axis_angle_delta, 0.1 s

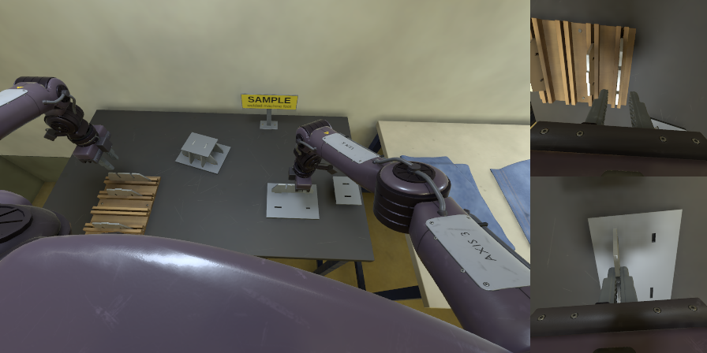R 526 21 879, 0 1 -100, -97 -26 0, 5. L 382 643 975, 0 -1 -100, 97 25 0, 30. Base. Camera 121 25 1625, 48 15 -87, 29 -96 0

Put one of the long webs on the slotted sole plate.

right position: 0.0 0.0 -0.4; rotation: 0.96 0.12 0.23 0.1; gripper: 0.0
left position: 0.0 0.0 0.0
base: 0.0 0.0 0.0
